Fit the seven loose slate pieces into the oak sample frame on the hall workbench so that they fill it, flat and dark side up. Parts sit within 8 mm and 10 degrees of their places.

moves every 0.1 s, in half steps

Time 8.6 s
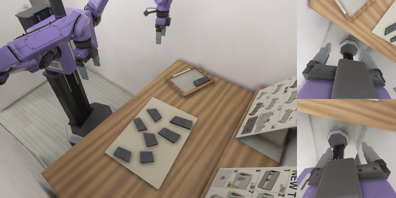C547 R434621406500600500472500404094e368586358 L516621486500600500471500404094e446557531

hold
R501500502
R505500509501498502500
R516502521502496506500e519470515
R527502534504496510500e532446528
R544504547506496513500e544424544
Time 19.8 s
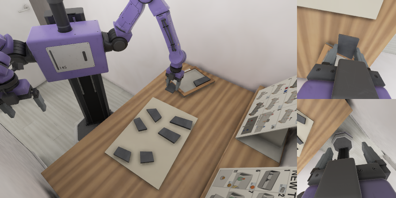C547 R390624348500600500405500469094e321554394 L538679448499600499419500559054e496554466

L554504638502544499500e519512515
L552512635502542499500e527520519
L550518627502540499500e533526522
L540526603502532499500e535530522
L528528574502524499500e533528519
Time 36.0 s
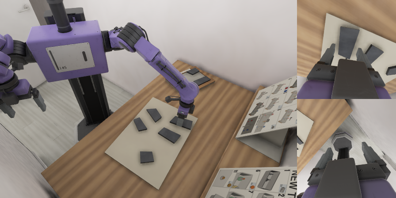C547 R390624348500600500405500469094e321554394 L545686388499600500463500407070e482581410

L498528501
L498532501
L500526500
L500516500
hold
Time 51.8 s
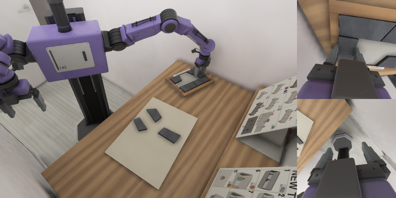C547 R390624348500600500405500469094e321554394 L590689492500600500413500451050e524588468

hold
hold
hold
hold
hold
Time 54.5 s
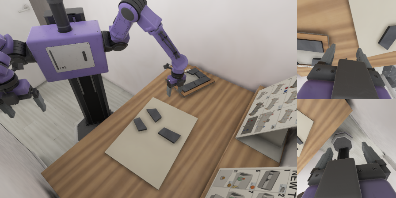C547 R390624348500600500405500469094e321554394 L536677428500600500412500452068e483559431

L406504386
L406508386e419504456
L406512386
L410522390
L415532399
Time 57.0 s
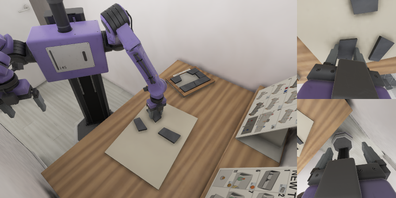C547 R390624348500600500405500469094e321554394 L511691399500600500412500452050e467566416

L500500500500500500490e493504495
L500500500500500500490
hold
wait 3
L501480502
L504460507500496500500
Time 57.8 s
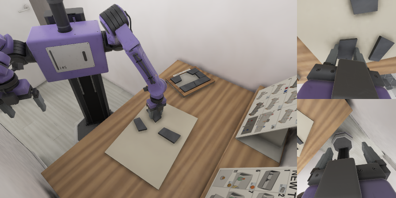C547 R390624348500600500405500469094e321554394 L511691399500600500412500452050e466566415

L519440531500484500500
L537434563500466500500
L554444596500450500500
L569460615500440500500e529478530
L574476627501434502500
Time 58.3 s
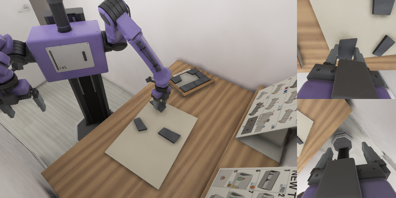C547 R390624348500600500405500469094e321554394 L516681408500600500422500438050e466560422

L578486631503432500500
L578492631502430499500
L577496634502430499500
L579498636502428499500
L579500636502428499500e582518527
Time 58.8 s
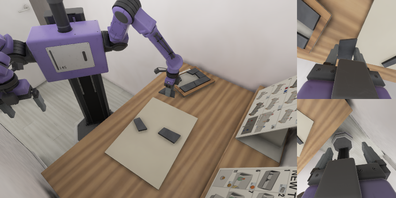C547 R390624348500600500405500469094e321554394 L533678435500600500461499408050e479560427

L580500634502428499500e583524528
L580500634502430499500e584530530
L580500634502430499500
L579500636502430499500
L579502636502430499500
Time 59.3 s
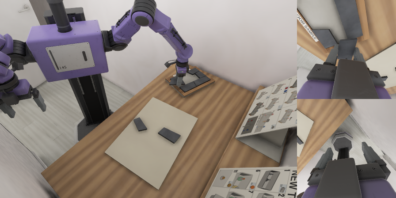C547 R390624348500600500405500469094e321554394 L547678457500600500503500400050e495564433

L580506634502430499500
L578512631502432499500
L573518623500436500500
L557524599500448500500e565554550
L542528572500462500500e549548537
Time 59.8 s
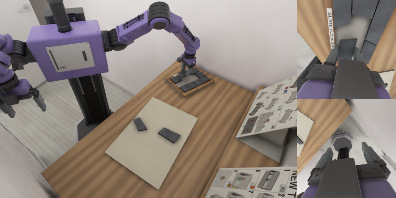C547 R390624348500600500405500469094e321554394 L563681484499600499549500413050e511573445

L524522543502478499500e528532520
hold
hold
hold
L500500500
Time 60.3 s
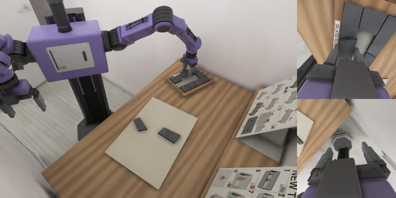C547 R390624348500600500405500469094e321554394 L567684489500600500557500418050e515577447

hold
hold
L499506498
L497512497
L499518498
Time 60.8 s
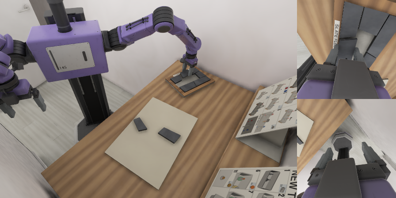C547 R390624348500600500405500469094e321554394 L567685489500600500557500418050e515578447

L499522498
L498522501
L497518503
L495514504
L495510504500500500510
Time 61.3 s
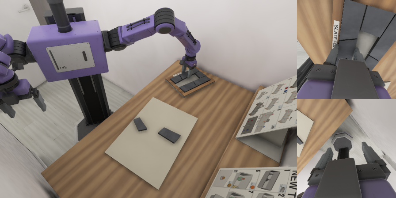C547 R390624348500600500405500469094e321554394 L566689489500600500557500418050e516580448

hold
hold
hold
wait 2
L499480498
L493460492500504500500
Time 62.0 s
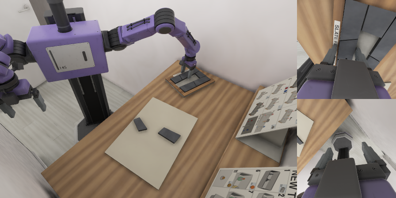C547 R390624348500600500405500469094e321554394 L566689489500600500557500418060e516580449

L477442467500516500500
L456436440500528500500
L438446414500540500500e428440438
L426460397500546500500e419444435
L420476390498550501500e416450438
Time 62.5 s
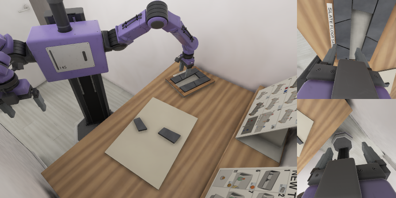C547 R390624348500600500405500469094e321554394 L560679481500600500545500411060e506570440

L417486387500552503500
L414492386500554503500
L414496386501554502500
L414498384500554500500
L414500384498554501500e412474463
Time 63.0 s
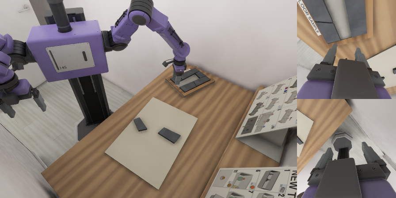C547 R390624348499600500405500469094e321554394 L544677459500600500512500401060e489562431

L416500385498554501500
L417500387498552501500
L417500387498552501500
L416500385498552501500
L416500385498554501500e412494478
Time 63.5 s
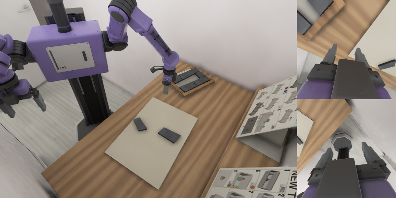C547 R390624348500600500405500469094e321554394 L526677435500600500474500404060e472558426

L416500385500554500500e412498478
L416500385500554500500e423496491
L416500382498552501500e440490504
L416502382500552503500e459486514
L416502382498552501500e473488515
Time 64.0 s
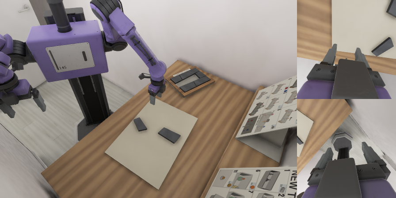C547 R390624348500600500405500469094e321554394 L509677414500600501442501419060e457557424

L416506382498554501500e491490514
L416510382498554501500e495498504
L418520385498552501500e505508490
L424530391498548501500e510518478
L441540414498536501500e513524470
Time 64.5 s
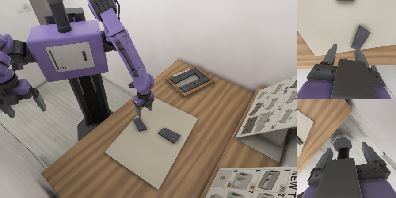C547 R390624348500600500405500469094e321554394 L495679394501600501419501441060e455557424

L459544441498524501500e515528468
L478534469498514501500e511520477
L490520485e508512488
Le505504496
hold
